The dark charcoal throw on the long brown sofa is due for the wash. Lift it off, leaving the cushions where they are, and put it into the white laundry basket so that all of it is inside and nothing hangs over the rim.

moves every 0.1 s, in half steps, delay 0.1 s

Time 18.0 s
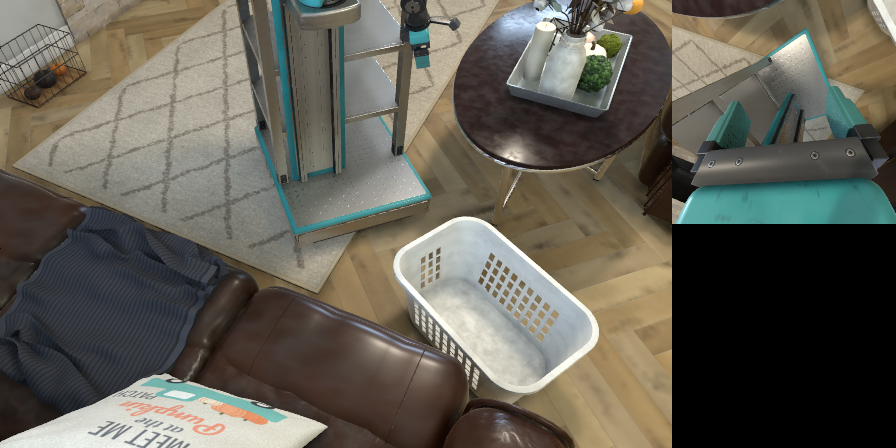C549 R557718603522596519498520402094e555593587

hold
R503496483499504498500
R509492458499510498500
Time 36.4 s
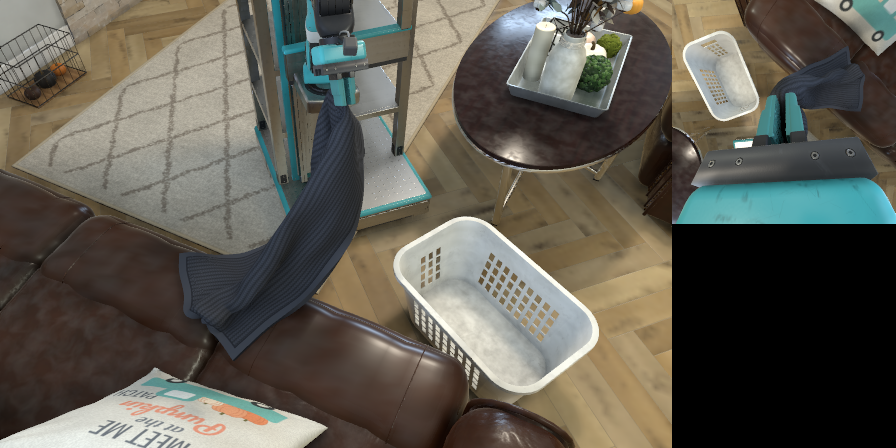C549 R505661468513584448410488457009e488630570

R611496523499476498500
R610498521497476499500
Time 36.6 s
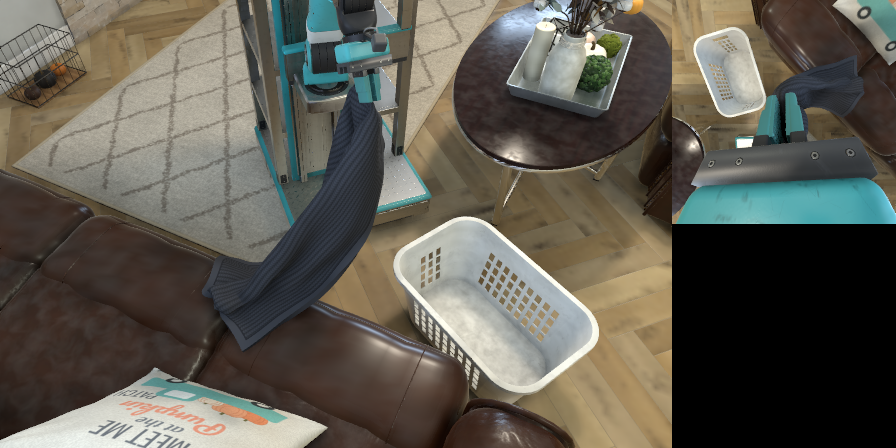C549 R515661469517584449413489452009e490630570

R610498521497478499500
R611500523498478497500
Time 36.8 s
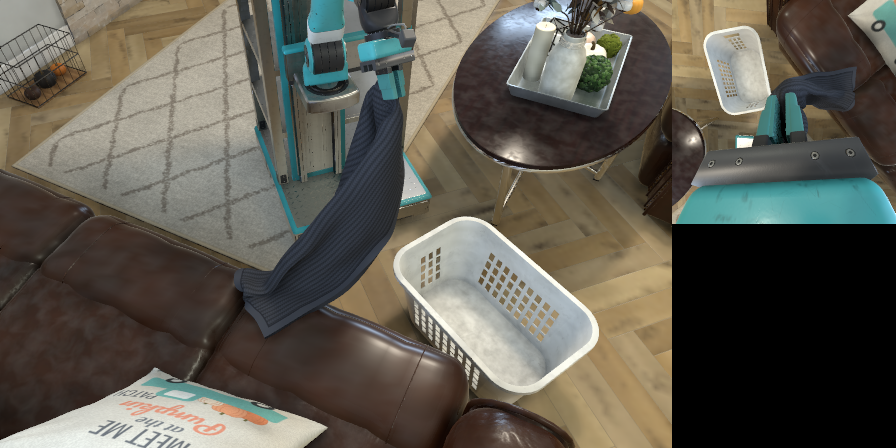C549 R530661472523583450419488443009e494630570

R611500523498476497500
R608502523497476499500
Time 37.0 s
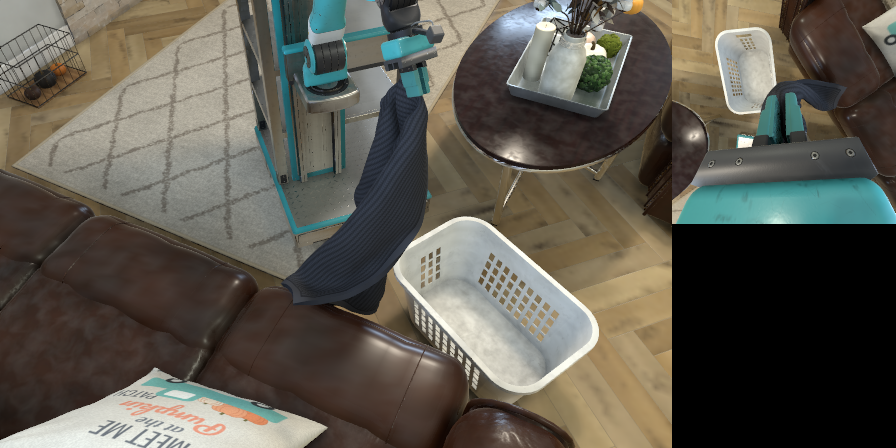C549 R539661474526583451422488439009e496630570

R611502523497476499500
R605502522499478498500
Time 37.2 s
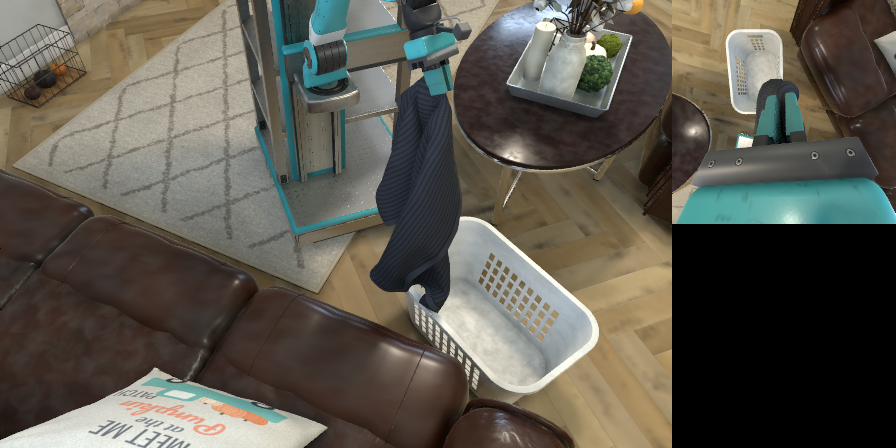C549 R554662477532582453429487430008e501632568

R601502520499478498500
R593504518497480499500
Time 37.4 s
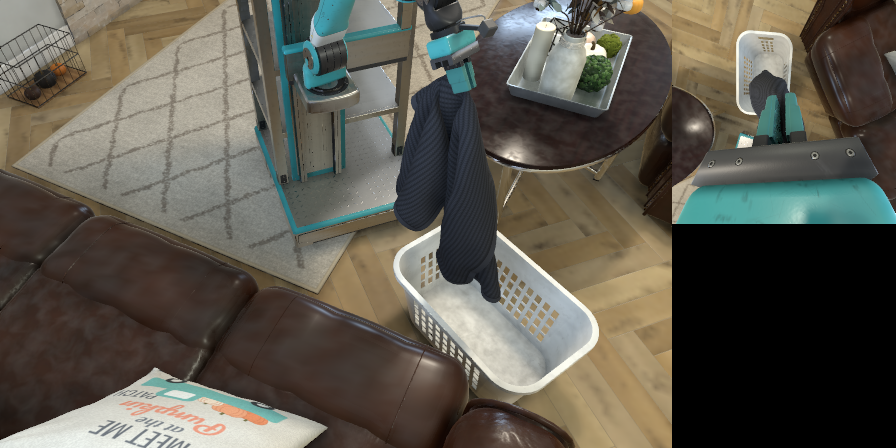C549 R566662479536582455435488425008e506634565

R583504517496482498500
R573502517498484497500
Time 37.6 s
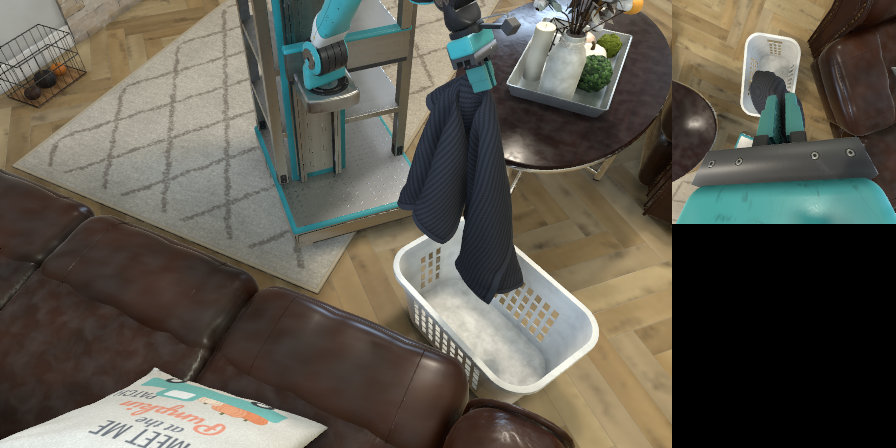C549 R573663480538582457439487422008e508635565

R565500515499486498500
R558502512500488500500
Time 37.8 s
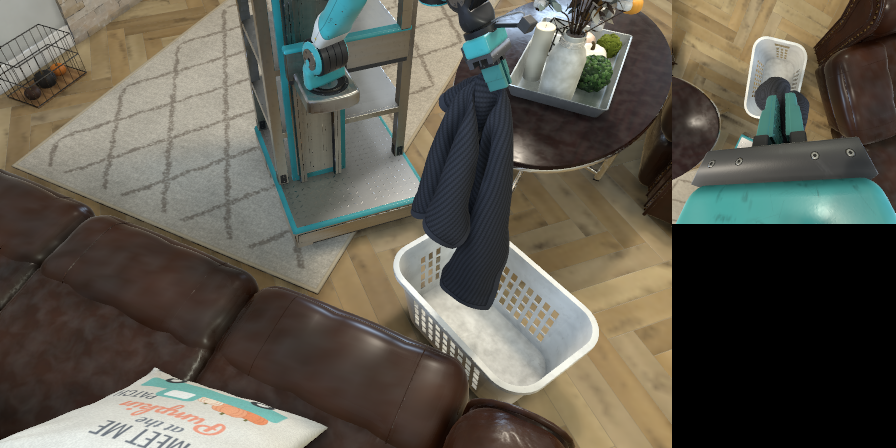C549 R583663482542581459444487418008e513638562

R550502510500490500500
R540500510499492498500
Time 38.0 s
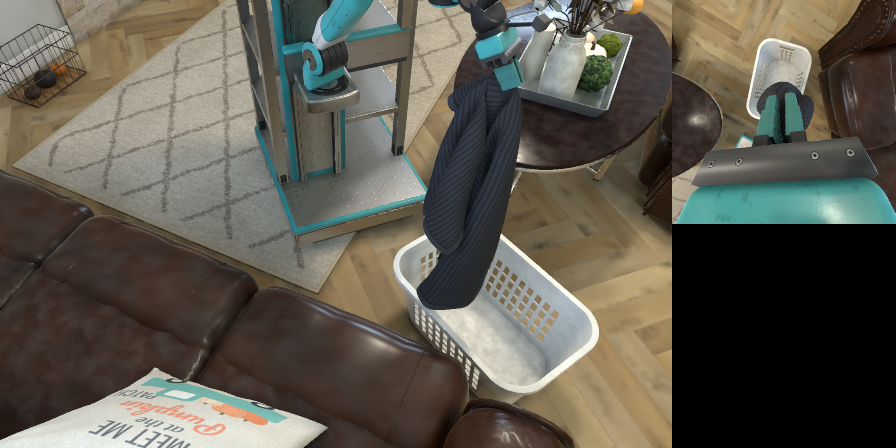C549 R587664483543581460447487416008e515639561

R532498508499492498500
R517498503
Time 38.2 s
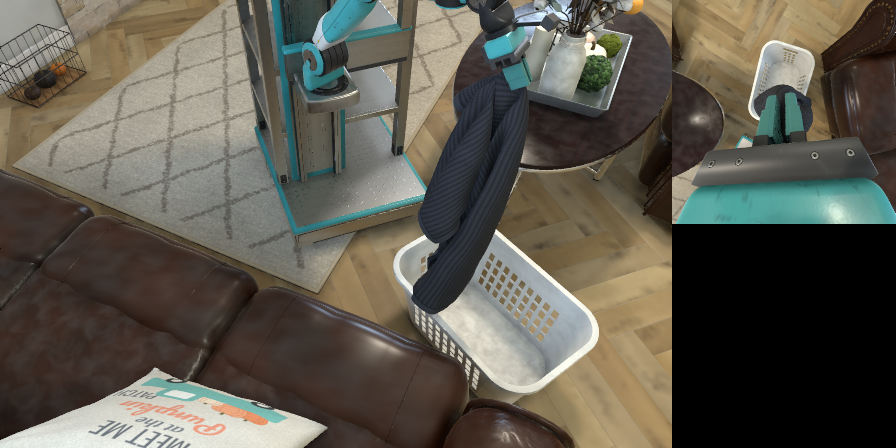C549 R591664484544580461449487415008e518641560

R506500501
hold
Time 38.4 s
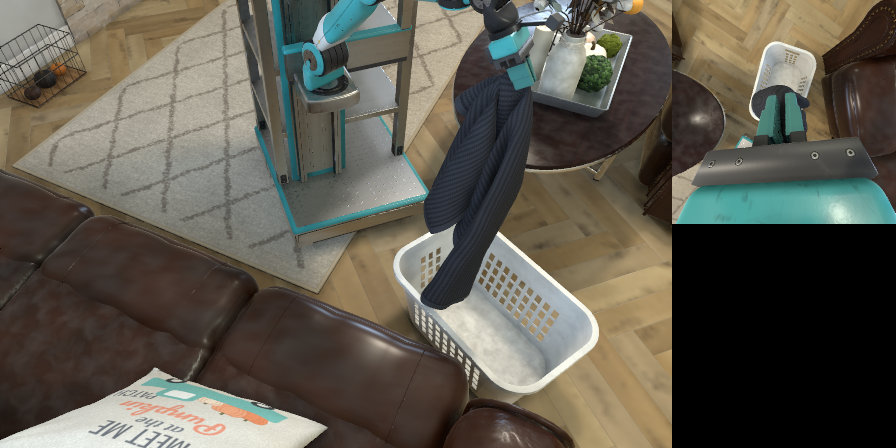C549 R593664484545580461450487414008e519642559

hold
hold
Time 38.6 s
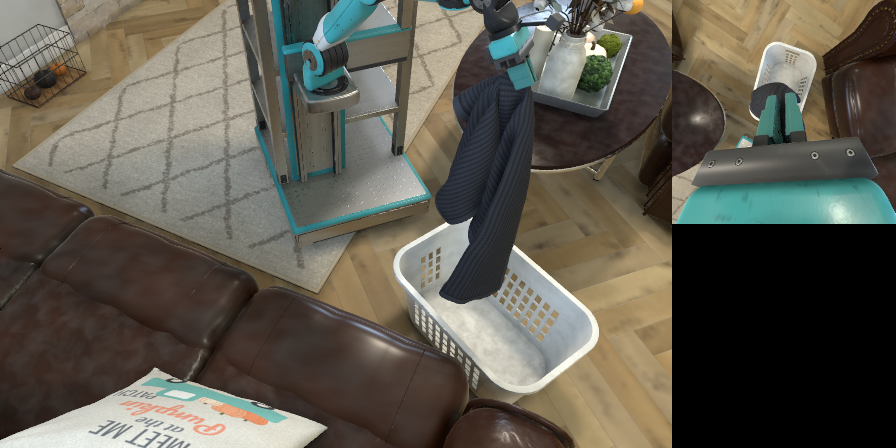C549 R593664484545580461450487414008e519642559

hold
hold
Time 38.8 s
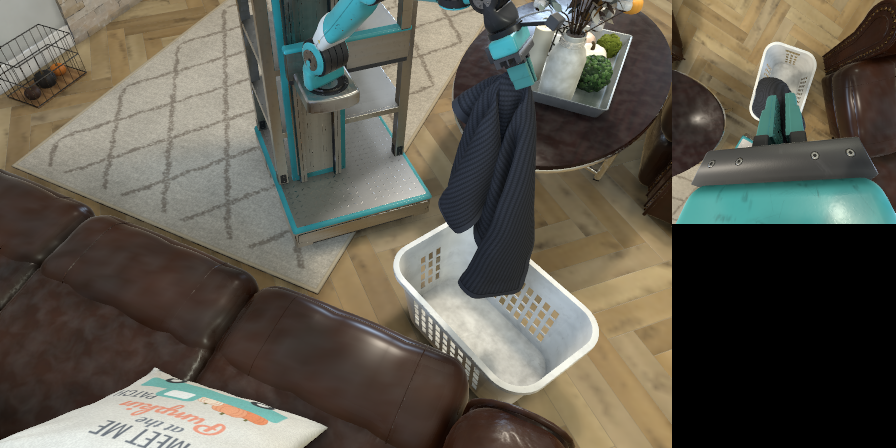C549 R593664484545580461450487414008e519642559

hold
hold
